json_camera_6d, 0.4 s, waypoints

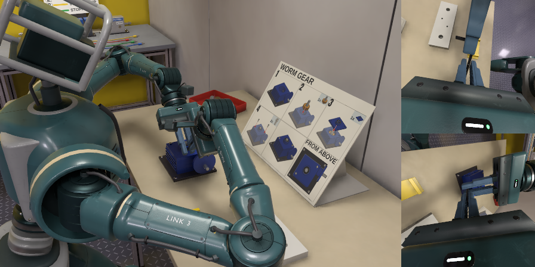R -17 26 1000, -25 32 91, -29 -93 25, 4. L -33 42 1037, 27 93 -24, -93 19 -31, 9. Base. Camera 666, -2 -88 -47
{"right": {"position": [-0.017, 0.026, 1.000], "rotation": [-0.924, 0.199, -0.328, -0.287, -0.926, 0.246], "gripper": 0.004}, "left": {"position": [-0.033, 0.042, 1.037], "rotation": [0.239, -0.311, -0.920, -0.931, 0.195, -0.308], "gripper": 0.009}, "base": [0.000, 0.000, 0.000]}

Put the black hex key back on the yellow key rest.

{"right": {"position": [-0.017, 0.026, 1.000], "rotation": [-0.924, 0.199, -0.328, -0.286, -0.926, 0.246], "gripper": 0.022}, "left": {"position": [-0.033, 0.042, 1.037], "rotation": [0.240, -0.312, -0.919, -0.931, 0.195, -0.309], "gripper": 0.000}, "base": [0.000, 0.000, 0.000]}
